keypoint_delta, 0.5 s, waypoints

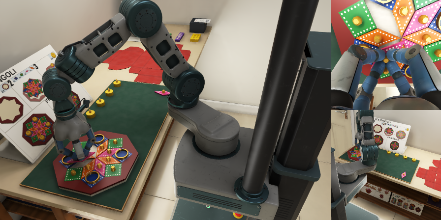R -303 597 591, 0 100 0, 46 0 -89, 10, tips 0 -15 157, 15 0 158, 0 15 157, -14 0 158. Base. Camera 665, -2 59 81, 100 4 0

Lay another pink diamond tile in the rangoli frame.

R497515498505500488496500507t500506497i491500495m500492496r509500495 B500500500
